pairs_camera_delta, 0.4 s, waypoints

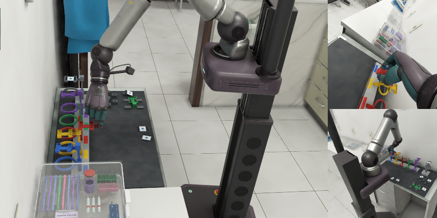R -220 48 1432, -16 84 52, 9 54 -84, 5, tips 15 31 124, 16 59 125, 7 45 63, -10 43 56, -22 42 51. Base. Camera 1812, 9 -84 -54

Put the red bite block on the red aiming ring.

position x=-68 y=-50 z=+54 rotation rx=+0.3 ry=-3.0 rz=-2.6 grip=-5 thumb thumb_x=+2 thumb_y=+18 thumb_z=-6 index index_x=+3 index_y=-17 index_z=-7 middle middle_x=+0 middle_y=+0 middle_z=+0 ring ring_x=+0 ring_y=-1 ring_z=+0 little little_x=+1 little_y=-1 little_z=+1 | base forward=+0 left=+0 turn_left=+0.0
